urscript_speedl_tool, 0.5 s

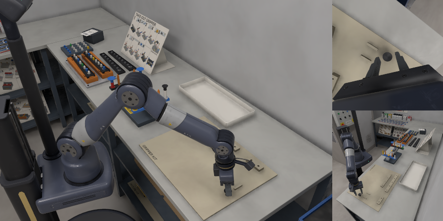R 204 918 761, 16 99 -2, -14 0 -99, 44. Camera 972, -2 59 81, 100 3 0

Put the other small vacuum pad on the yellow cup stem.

speedl(in_tool([-0.007, -0.002, 0.036, 0.00, 0.00, 0.00]), a=5)
rq_move(153)
